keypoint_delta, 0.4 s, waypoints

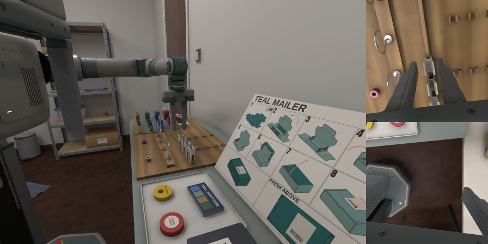R -166 76 186, 0 100 0, 6 0 -100, 128. L -24 246 733, 0 100 1, 96 0 29, 33. Base. Camera 352, -1 29 96, 100 3 0

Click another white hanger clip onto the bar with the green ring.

R500500500500500501500499501 L506498487501500499501501498 B500500500
